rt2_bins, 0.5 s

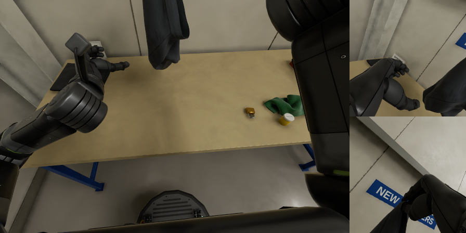R 683 -17 692, 86 -7 -50, 50 -3 87, 0, tips 15 34 123, 20 46 124, 3 43 123, -13 47 121, -28 49 109. L 477 142 351, 82 -46 -35, -54 -83 -16, 75, tips 15 -2 124, 21 -92 125, 4 -92 125, -13 -93 122, -27 -94 108. Base. Head -5 52. Camera 83 -5 586, 59 -5 -81, -9 -100 0

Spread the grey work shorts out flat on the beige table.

0 128 128 128 128 128 128 255 128 128 128 128 128 128 128 128 128 128 128 128 128 128 128 128 128 128 128 128 128 54 128 128 128 128 128 128 128 128 128 128 128 128 128 128 128 128 128 128 128 128
